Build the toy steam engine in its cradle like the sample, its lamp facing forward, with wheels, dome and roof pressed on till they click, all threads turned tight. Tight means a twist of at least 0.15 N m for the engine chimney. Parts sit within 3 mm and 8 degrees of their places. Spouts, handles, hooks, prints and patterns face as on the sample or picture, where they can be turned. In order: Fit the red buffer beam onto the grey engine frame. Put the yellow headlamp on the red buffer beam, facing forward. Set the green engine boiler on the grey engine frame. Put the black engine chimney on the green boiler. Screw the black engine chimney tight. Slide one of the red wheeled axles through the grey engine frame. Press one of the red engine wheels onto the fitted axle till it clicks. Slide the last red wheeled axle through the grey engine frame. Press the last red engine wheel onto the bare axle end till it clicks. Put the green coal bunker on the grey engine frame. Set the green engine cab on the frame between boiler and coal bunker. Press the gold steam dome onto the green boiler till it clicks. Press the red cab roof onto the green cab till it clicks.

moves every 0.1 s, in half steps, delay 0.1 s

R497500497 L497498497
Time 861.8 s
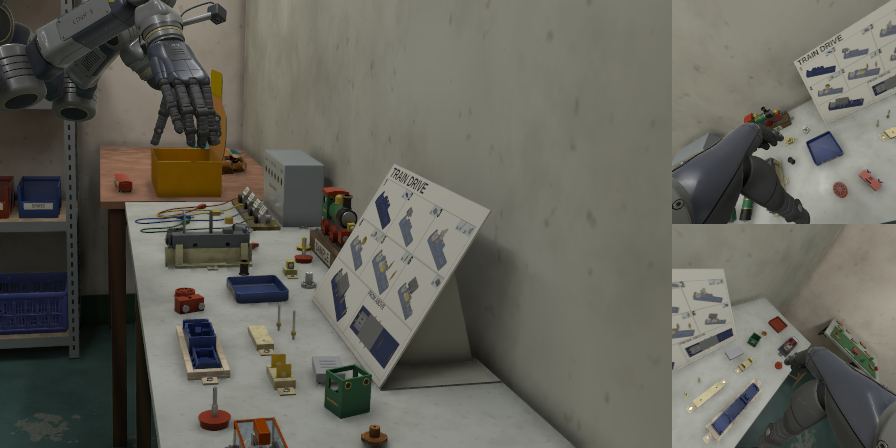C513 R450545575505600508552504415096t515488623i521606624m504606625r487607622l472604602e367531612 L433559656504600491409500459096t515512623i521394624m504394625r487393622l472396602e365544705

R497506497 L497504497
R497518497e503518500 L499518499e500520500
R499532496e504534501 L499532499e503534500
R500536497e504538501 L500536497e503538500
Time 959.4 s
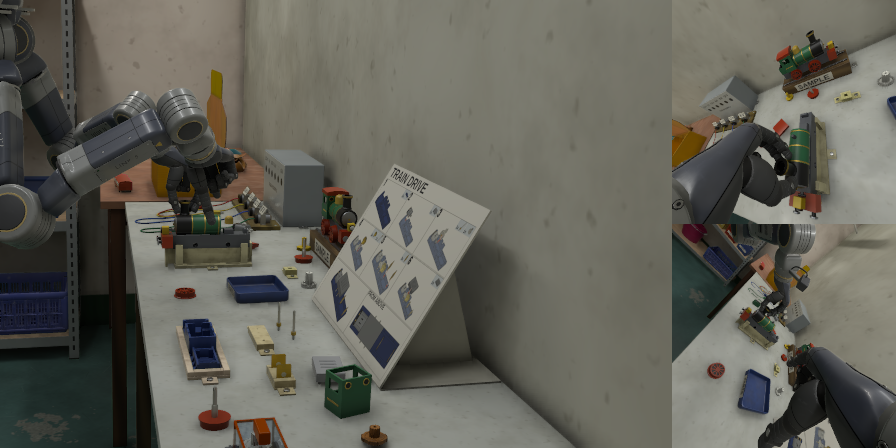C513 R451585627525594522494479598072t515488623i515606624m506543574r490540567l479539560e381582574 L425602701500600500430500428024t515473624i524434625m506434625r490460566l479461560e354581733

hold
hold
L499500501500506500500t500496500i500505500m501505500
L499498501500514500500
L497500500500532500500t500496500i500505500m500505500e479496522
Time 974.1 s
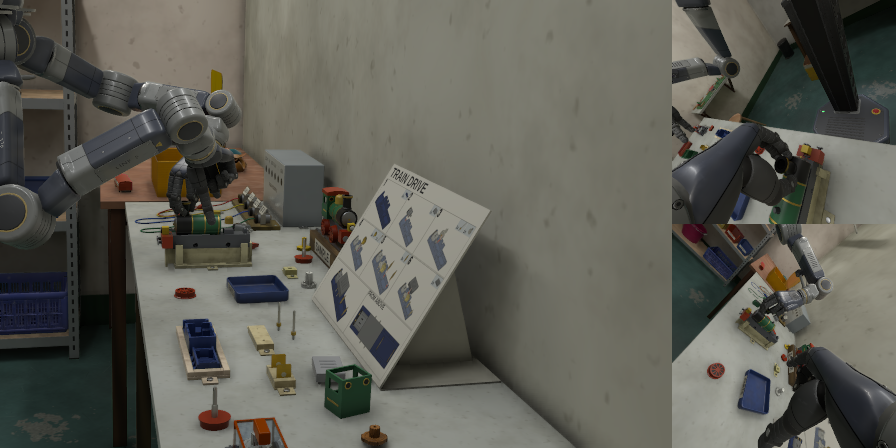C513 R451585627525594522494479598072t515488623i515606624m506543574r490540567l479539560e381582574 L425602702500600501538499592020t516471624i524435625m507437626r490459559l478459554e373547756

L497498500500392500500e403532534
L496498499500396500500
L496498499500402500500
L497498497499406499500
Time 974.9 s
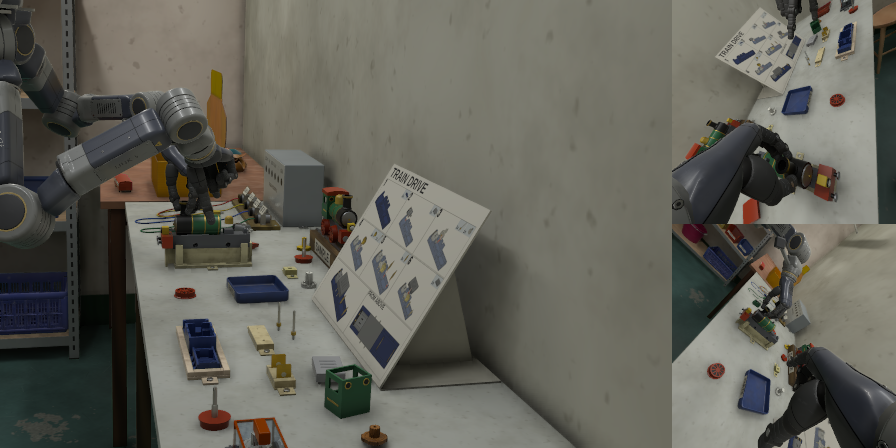C513 R451584627525594522494479598072t515488623i515606624m506543574r490540567l479539560e381582574 L424602701500600500410500544021t516471624i524435625m507436625r490459559l478459554e341561763

L499500499501398501500i500498500
L500500500501394501500t499501500r500500502l501501503e548554424
L497500500503406500500l501501502
L497502500503426500500r500500502
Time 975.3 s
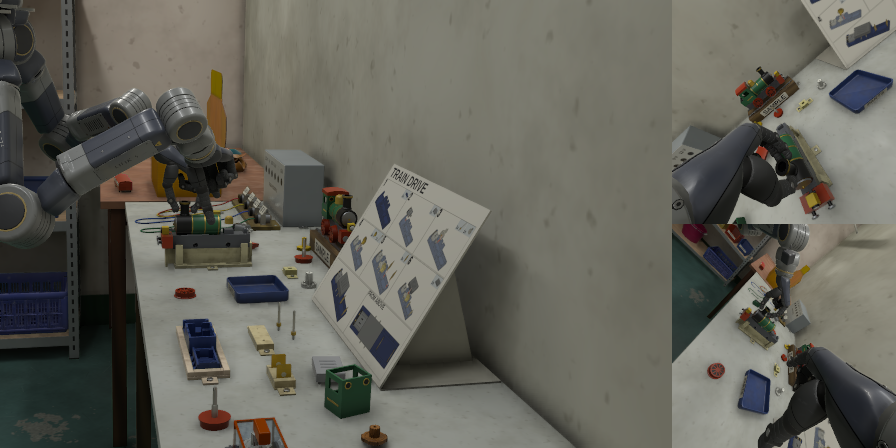C513 R451584627525594522494479598072t515488623i515606624m506543574r490540567l479539560e381582574 L425601701500600499405500470024t515472624i524434625m507433625r490459562l478461558e345575748

L496502501501458501500r500500502l500500501
L496502501501486501500r500500502
Lr500500502
L496500501501500501500
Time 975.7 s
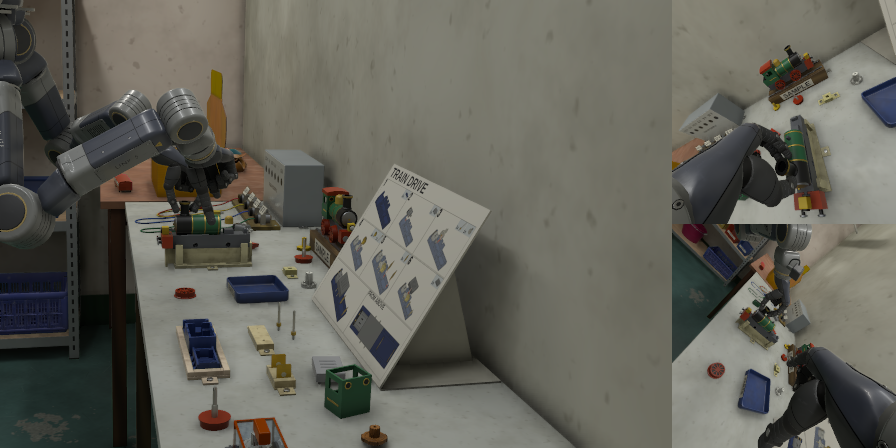C513 R451585627525594522494479598072t515488623i515606624m506543574r490540567l479539560e381582574 L425602701501600500416501446024t515473624i524433625m507433625r490459564l478461559e351578740

L497500500r500501501
Lr500501501
Lt500498500i500503500m500503500
L499498501500504500500t500497500i500505500m500504500
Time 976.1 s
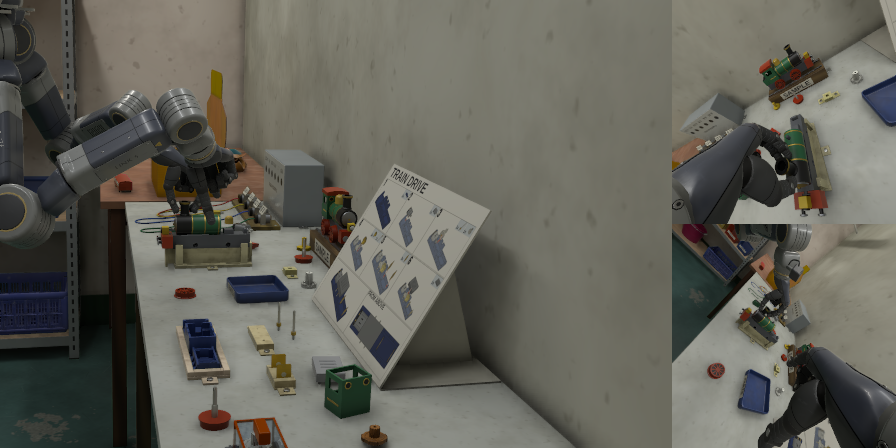C513 R451585627525594522494479598072t515488623i515606624m506543574r490540567l479539560e381582574 L424602701500600500416500446024t515473624i524433625m507433625r490460566l478461559e351578740

L499500501500512500500i500505500m500504500
L497500500500530500500t500497500i500504500m500504500e481490526
L497500500500550500500t500497500
L497500503499568501500
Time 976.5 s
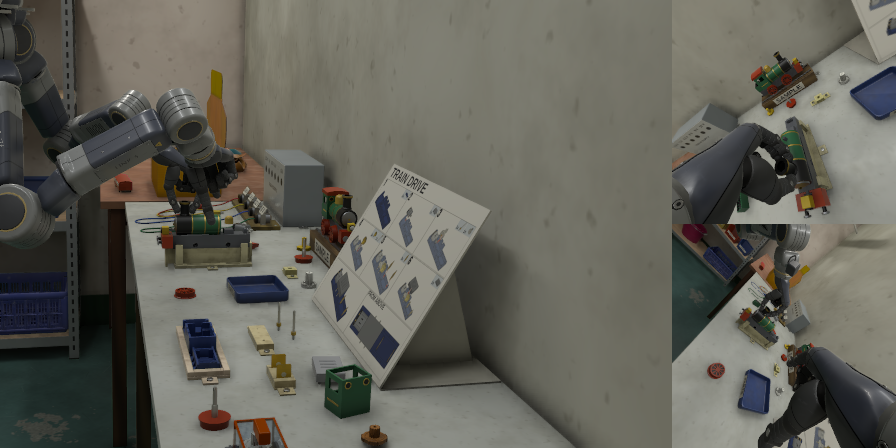C513 R451585627525594522494479598072t515488623i515606624m506543574r490540567l479539560e381582574 L425602701500600501408500460016t515469624i524439626m507438625r490460566l478461559e349577743

L497502503499582501500i500502499r500500499e459460563
L499502501499590499500t500496499i499503499m500501499r500500497l501500498
L497502500500592500500
L496502501499592501500t499495499i500503500m500502500r500500497l501500497
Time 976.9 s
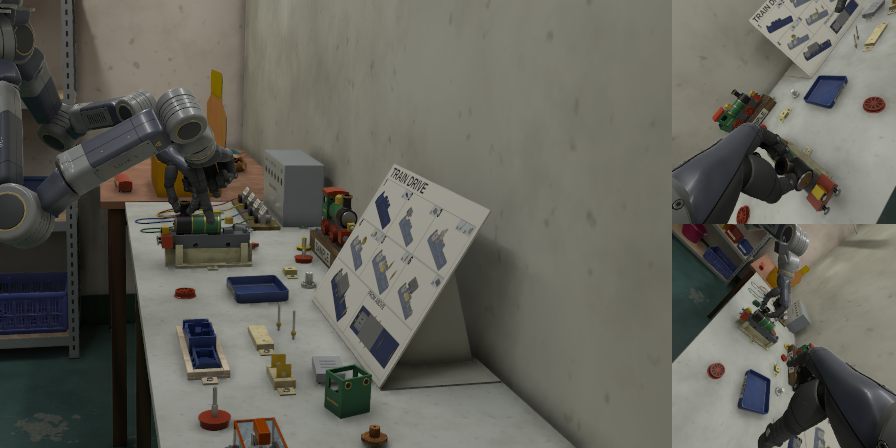C513 R450584627525594522494479598072t515488623i515606624m506543574r490540567l479539560e381582574 L424602701500600501403500523014t516468624i524439625m507439625r490460564l479461558e341569756

L499502501499590501500t499496499i500504499r500500497
L500500503499590499500l500500498
L500500503499590499500m500503499r500499498l500499498
L501500501497582500500
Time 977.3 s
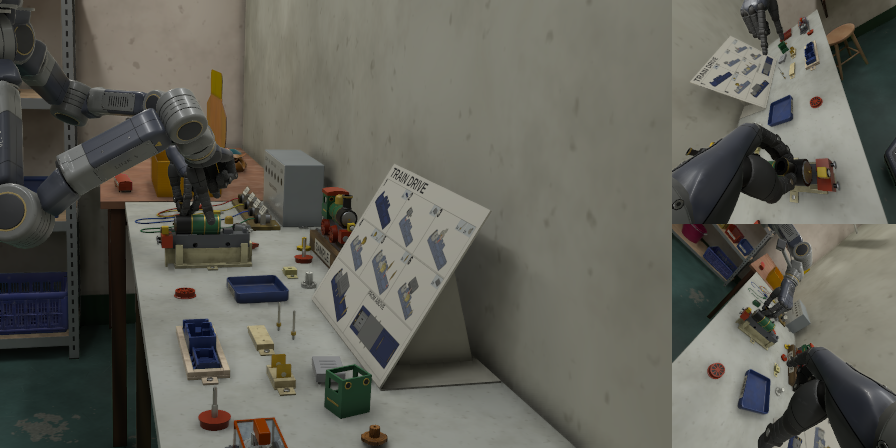C513 R451585627525594522494479598072t515488623i515606624m506543574r490540567l479539560e381582574 L424602701500600501433499574013t516468624i524440625m507440625r490460561l479461556e345555766

L501500499499568501500
L500500497500542500500m500501500r499499499l500499499
hold
hold
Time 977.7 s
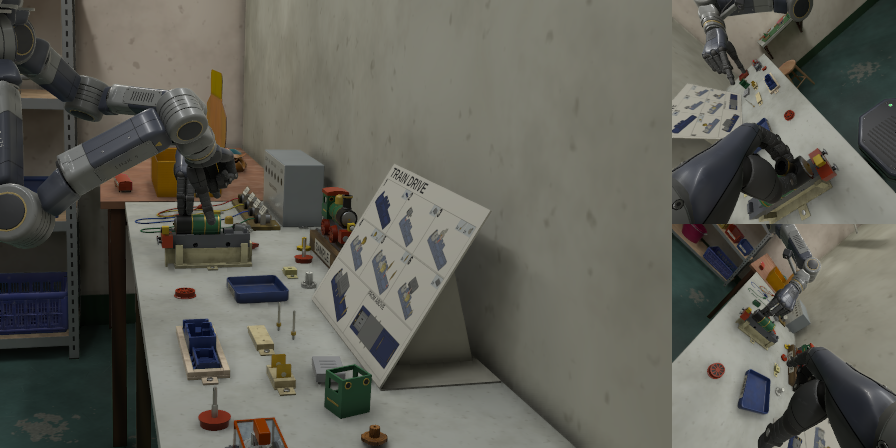C513 R451585627525594522494479598072t515488623i515606624m506543574r490540567l479539560e381582574 L425602701500600500476500597014t516469624i524440625m507440625r490459560l479459554e354551765

hold
L499500501500498500500t499498500i500502500
L499500501500492500500t500499500i500501500m500501500
L499498501500472500500t500501500i500499500m500499500
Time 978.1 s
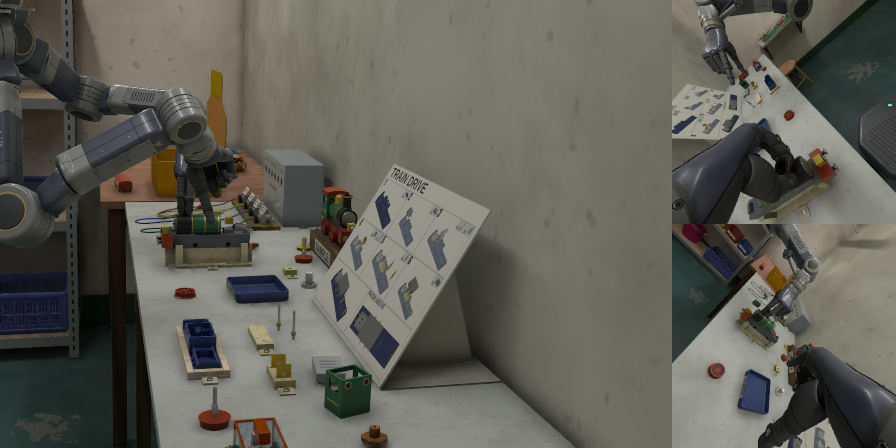C513 R451584627525594522494479598072t515488623i515606624m506543574r490540567l479539560e381582574 L425602702500600500475500597014t516469624i524440626m507440625r490459559l478459554e354552765

L497498500500452500500t500503500i500497500m500497500e470502510
L497498500500434500500t500504500i500496500m500496500
L497498500500424500500m500496500
L497498497500428500500t500501500i500498500
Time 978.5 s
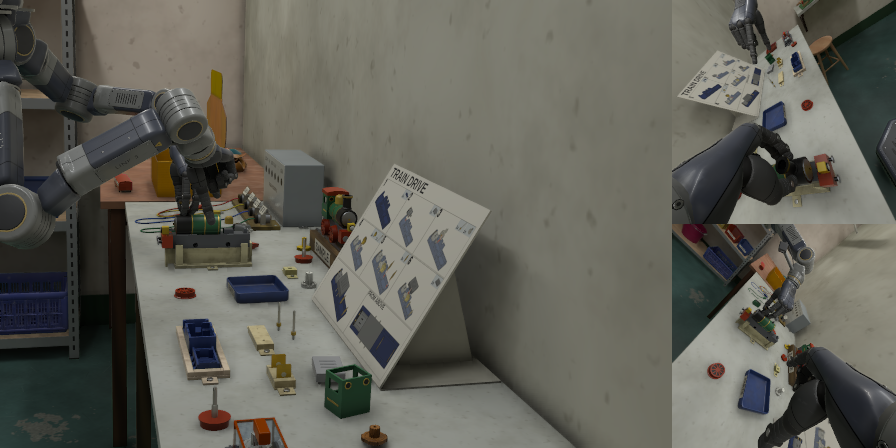C513 R451585627525594522494479598072t515488623i515606624m506543574r490540567l479539560e381582574 L425602702500600501439500579021t516472624i524436626m507436625r490459559l478459554e348552767

L497498497500438500500
L499498499500462500500i499498500m500498500r500500502l500500502
L500498500500486500500r500501505
Lt499500500l501502503
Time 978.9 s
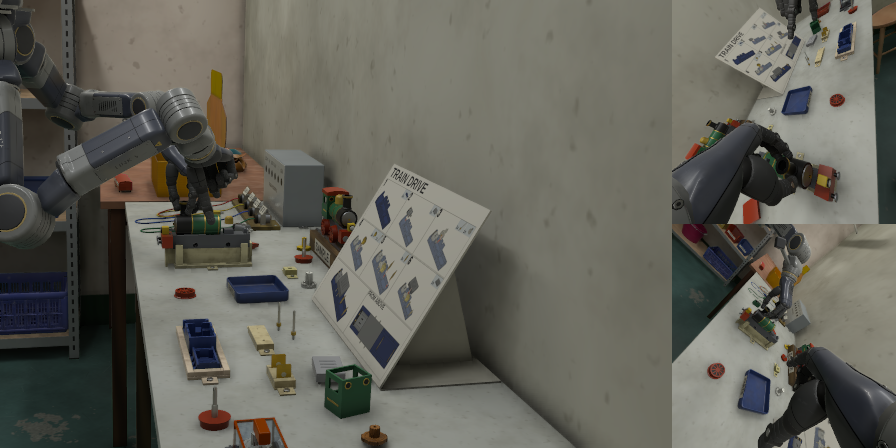C513 R451584627525594522494479598072t515488623i515606624m506543574r490540567l479539560e381582574 L425602701500600500414500551024t516473624i524434626m507434625r490459561l478459555e343557765

Lr500501503l501502503
Lt499496500i500505500m499505500r500500503l501502504
Lt500495500i500506500r500500502
Lt500495500i500506500m500505500
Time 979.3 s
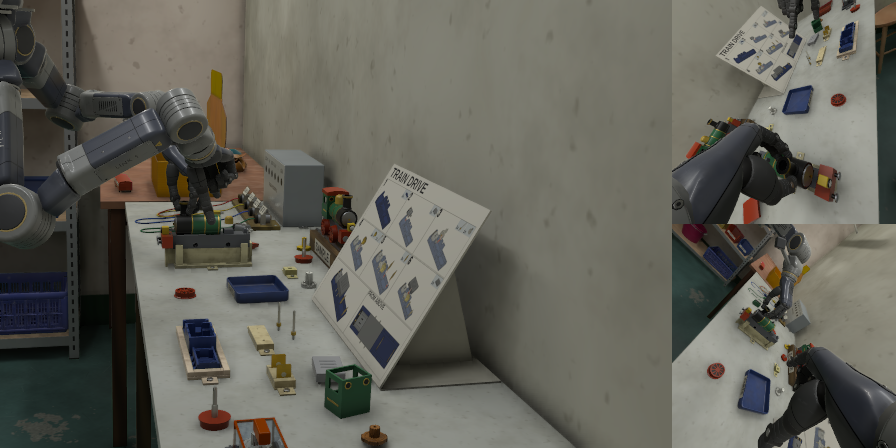C513 R451585627525594522494479598072t515488623i515606624m506543574r490540567l479539560e381582574 L425602702500600500414500551023t515472624i524434626m507434625r490460565l479461558e343557765

L499500499500504500500t500496500i500506500m500505500
L499500499500508500500t500501500i500501499m500505500
L497500500500520500500t500499500i500503499m500501500
L497502500500532500500t501487496i499508497m500504497r500500498l500499499
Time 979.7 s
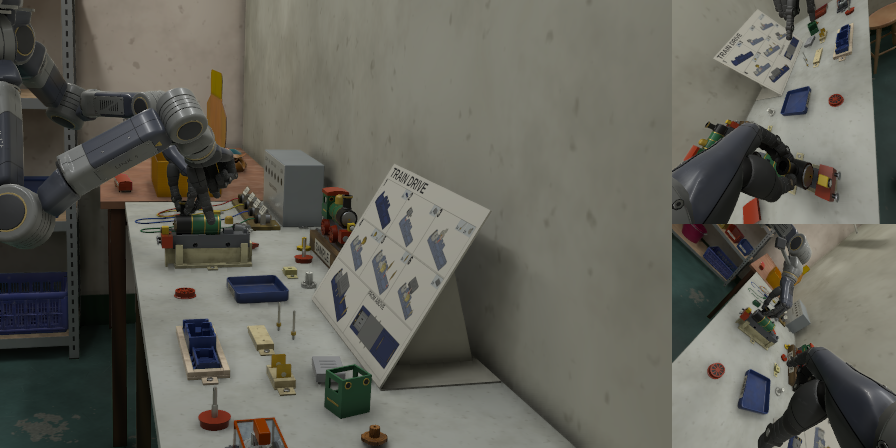C513 R451584627525594522494479598072t515488623i515606624m506543574r490540567l479539560e381582574 L425602701500600500415500553014t515469625i524439626m506441626r490460566l479461560e343557765

L497502500499540499500t502475491i498513496m500508495r500500497l501500497
L497502500499544499500l501500497
L497502500500546500500t503479492r500500497l501500497
L499502499500546500500t503476491i497514495m499509496r500500497l501500497e528484499
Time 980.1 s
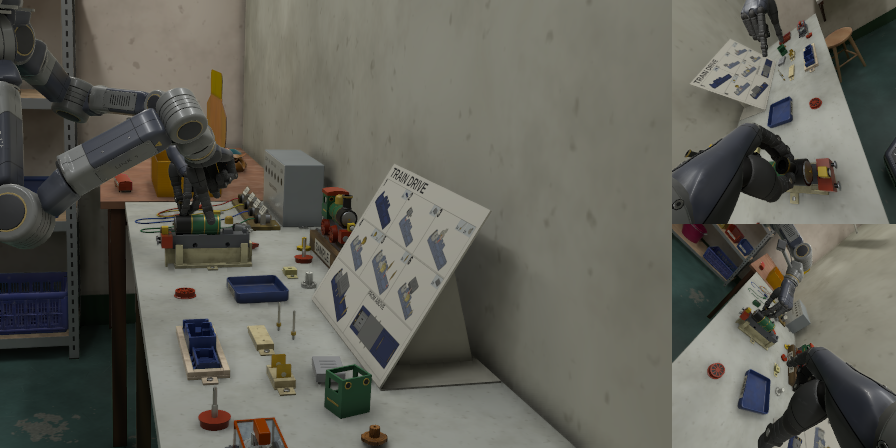C513 R451584627525594522494479598072t515488623i515606624m506543574r490540567l479539560e381582574 L424602702500600500434500575011t514467624i524440626m507441624r490460564l479461557e345553767

L499502499500544500500t504474489i497516494m499511495r500500497
L497502500501542499500t504471487i496517493m499512494r500500497l500500498
L497502500501536499500t505471487r500499497l500500498
L497502500500530500500l500499498
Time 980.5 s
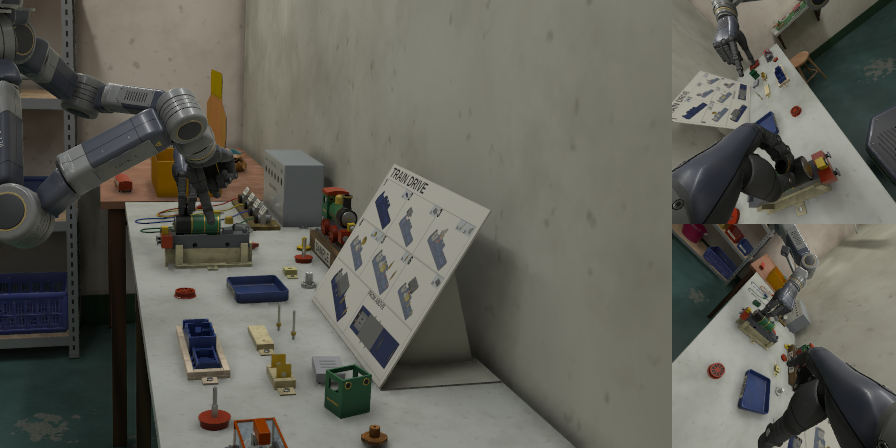C513 R451585627525594522494479598072t515488623i515606624m506543574r490540567l479539560e381582574 L425602701501600500466500594010t514466624i524440626m506441624r490460560l479461554e351550766

L497502500500518500500r500499498
hold
Lr500499498l500499499
L497502500501500501500
hold
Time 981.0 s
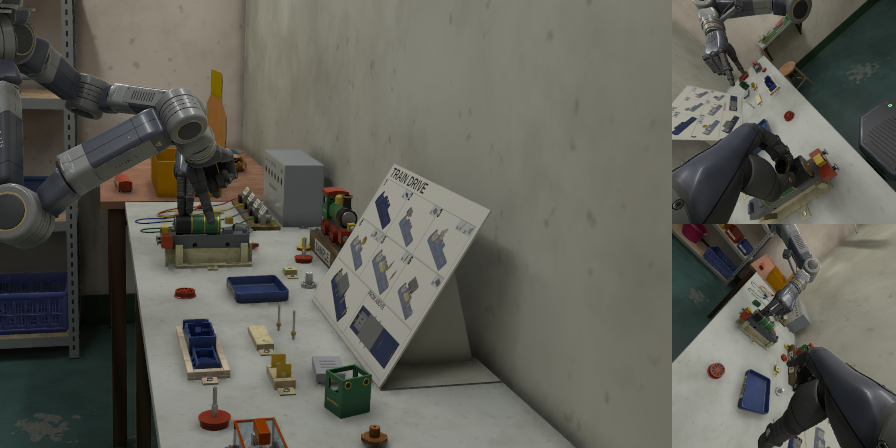C513 R451585627525594522494479598072t515488623i515606624m506543574r490540567l479539560e381582574 L425602701501600499476501597010t515466624i523440626m506441624r490459557l479460552e354550765

Lt503478492i498514495m499509496r500499499
Lt501492498i499505499m500503499r499500500
L497500500500500500500t500501500i500499500m500499500r500500501
Lt500502500i499498500m501498500
Lt500503500i500497500m500497500
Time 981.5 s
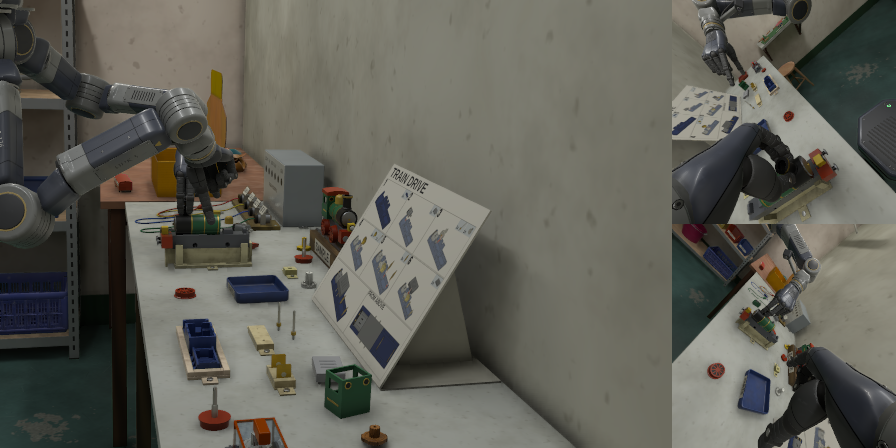C513 R451584627525594522494479598072t515488623i515606624m506543574r490540567l479539560e381582574 L424602701500600499477501597013t514467624i524439626m506441625r490459557l478459552e354550765

L497502500501496499500t500504500i500496500m500496500
L497502500501492499500t501504500i500495499m500493500r500500502l500500503
L499500499501474501500m500495500l500501503e485498507
L499498499501450501500i500499500m500498501r500501506
